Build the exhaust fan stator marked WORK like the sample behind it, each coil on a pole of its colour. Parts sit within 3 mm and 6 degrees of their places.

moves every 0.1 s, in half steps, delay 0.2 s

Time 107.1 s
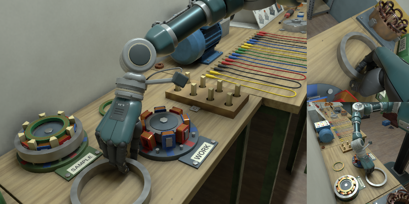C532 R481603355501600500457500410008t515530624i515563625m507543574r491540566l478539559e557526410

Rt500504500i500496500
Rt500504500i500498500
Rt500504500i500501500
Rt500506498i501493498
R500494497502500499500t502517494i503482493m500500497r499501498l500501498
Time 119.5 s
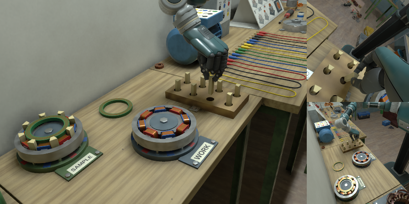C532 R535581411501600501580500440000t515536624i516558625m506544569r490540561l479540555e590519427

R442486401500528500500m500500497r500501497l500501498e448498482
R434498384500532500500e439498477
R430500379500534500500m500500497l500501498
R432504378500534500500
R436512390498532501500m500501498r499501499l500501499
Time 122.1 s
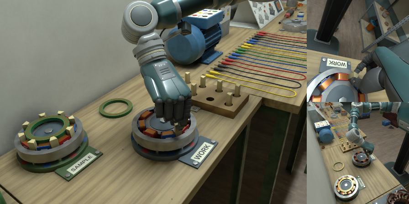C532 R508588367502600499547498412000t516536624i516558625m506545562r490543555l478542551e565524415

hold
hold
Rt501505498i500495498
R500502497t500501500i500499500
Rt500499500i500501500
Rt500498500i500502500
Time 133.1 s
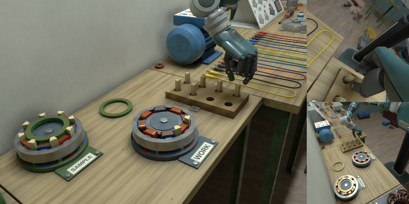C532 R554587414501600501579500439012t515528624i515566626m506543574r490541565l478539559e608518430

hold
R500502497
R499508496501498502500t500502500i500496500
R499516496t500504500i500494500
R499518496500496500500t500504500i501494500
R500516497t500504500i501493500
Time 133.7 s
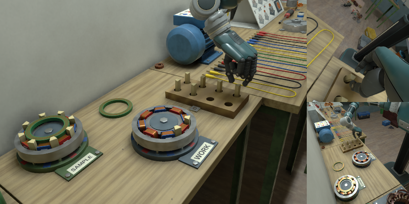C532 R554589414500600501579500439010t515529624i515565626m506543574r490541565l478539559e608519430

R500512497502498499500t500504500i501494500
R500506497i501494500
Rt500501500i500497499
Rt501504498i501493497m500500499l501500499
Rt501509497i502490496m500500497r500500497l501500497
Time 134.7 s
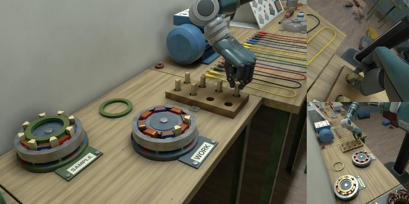C532 R554591414501600501580500440001t515534624i517556625m506544571r490541562l479539556e607520430

R496416495500506500500m500500497r500500497l500500498e510464497
R488416491500516500500
R472438484500534500500m500500497r500501497l500500498
R453466476500556500500
R437488468498574501500t502511497m500500497l500501498e486496498
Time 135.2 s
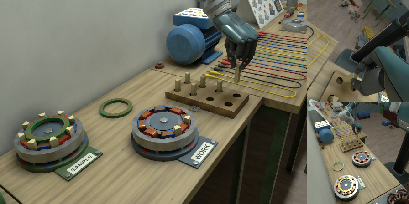C532 R553575414501600501576500435001t515534624i517556625m506544567r490541559l479540553e609514429

R430498466498586501500e492498499
R426498464498592501500m500501498r499501499e497498500
R425498463498594501500
R423500461500592503500
R423500461500592503500e510496500
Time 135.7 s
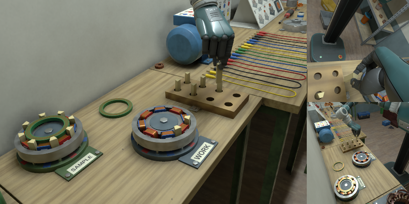C532 R536572406501600500519500402001t515534624i517556626m506545563r490542556l479541551e606512429

R423500461500594503500e509486498
R423500461500594503500e505476496
R426500461500592503500
R426500461500590503500
R430498463500584503500e461428477
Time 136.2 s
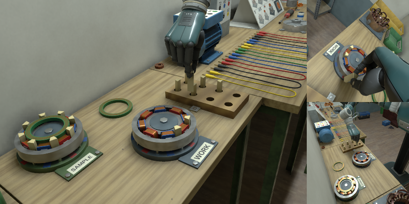C532 R517572397501600500443500418001t515534624i517556626m506545563r490542556l478541551e607510428

R440498466501574502500e449406464
R448500470501566502500e436392448
R453502473501558502500e426390431
R459502477501552502500e419392414
R463502479501546502500e421410410
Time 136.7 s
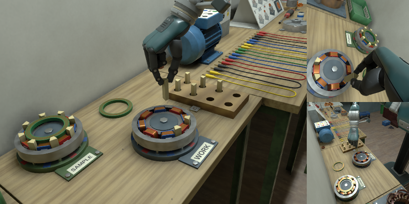C532 R503572390501600499406500465001t515534624i517556626m506545563r490542556l478541551e597491421

R468502479500544500500e436446431
R465506479500546500500e451494470
R461520480500550500500e454540506
R460528481498548501500e452562520
R472524487498534501500e465554520
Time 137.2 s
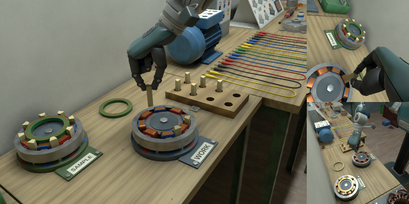C532 R492573385500600500400500509001t515534624i517556626m506545563r490542556l478541551e580474404

R487516490501518502500e481532512
Re493518508
R501502494
hold
hold
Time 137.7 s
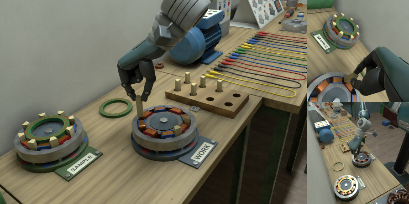C532 R487578383499600501405499530001t515534624i516556626m506545563r490542556l478541551e573484408

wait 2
R500500500498502501500
R500502500498504501500e503518513
R500506500498504501500e504526518
R502508499500504503500e504528518
R502510499e502528516
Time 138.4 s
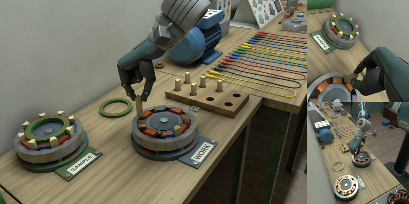C532 R487578383499600500405499531001t515534624i517556626m506545563r490542556l478541551e573485409

R502516496e501530517
R502526496e499542521
R500534497e499554524
R499538498t503511497r500501499l500501500e499558524
R499536498e494548515
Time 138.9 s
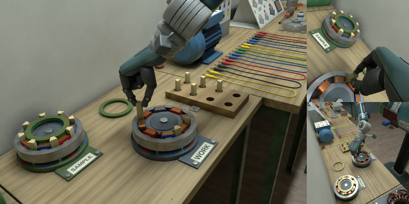C532 R487583383498600500405498532001t515534624i517556626m506545563r490542556l478541551e573493413

R500524497
R500512497
hold
R500500497
hold
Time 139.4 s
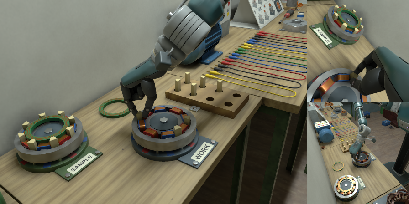C532 R487589384498600500405498532001t516534624i516556626m506545563r490543556l478542551e573502416

hold
R500500497500494500500
R500500497500490500500t501508498i501492498
R502498499500492500500t500503499i500497499
Rt500499500i500501500
Rt500498500
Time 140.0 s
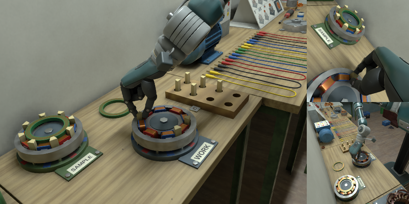C532 R487590383498600500405498530001t516534624i516556626m506545563r490543556l478542551e573502417

Rt500498500i500502500
Rt500498500i500502500
Rt500495500i499507500m500500502r500499501l500499501
Ri499507499r500499502l500500503
Rt499498500m500499507r500498506l500499504
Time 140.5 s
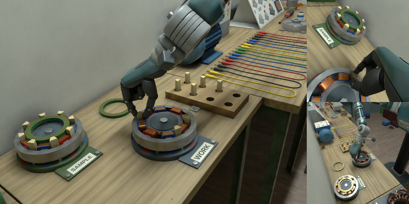C532 R487589384498600499404498528005t516531624i516559626m506545563r490543556l478542551e573502417

Ri499503500m500499504r500499504l501497504
Rm500499507r500497504l501498505
Rm500500505r500498503l500500503
Rm500500505r500499503l500501503
Rl500500502
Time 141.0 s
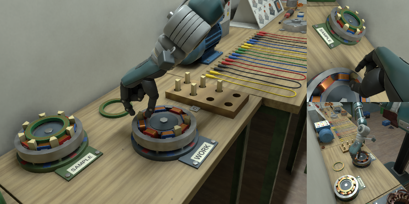C532 R487589384498600499404498528012t515528624i515566626m506544569r490540561l478539556e573502417

R500498497r500500502
R500486497r500500502l501499501
R502472499r500501501
R509452511500502500500r500501501
R518442529500506500500
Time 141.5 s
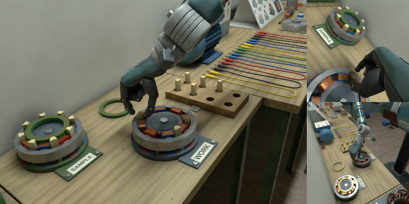C532 R487588384498600499404498528012t515528624i515566626m506543574r490539565l478539560e574501417

R536454558500514500500
R550478583502522499500e576506532
R563496606500526497500
R568500615500528497500e595534537
R570502618500530497500e597538533
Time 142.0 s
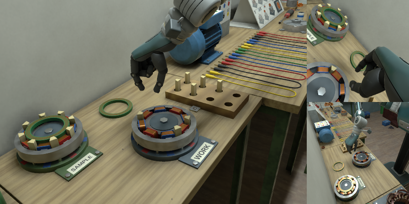C532 R494579394498600500407498536012t515528624i515566626m506543574r490540566l479539560e585497420

R568510612502528499500e584536523
R557528595502524499500e568542518
R544544572502518499500e547550514
R527544545502512499500e526544510
R513528523502506499500e511522504
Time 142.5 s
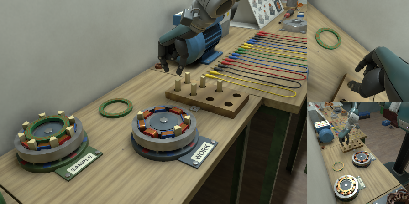C532 R511582424499600500419500558012t515528624i515566626m506543574r490540566l479539560e607505428

R504512505
hold
hold
R500504497
R500508497t500502500i500496500
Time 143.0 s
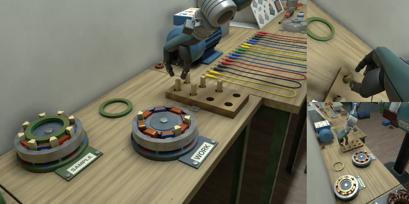C532 R514588429500600500421500561012t515528624i515566626m506543574r490540566l479539560e611511429

R500514497t500504500i501494500
R500518497t500504500i501494500
R500518497t500504500i501494500
R500512497t500504500i501494500
R500506497i501494500
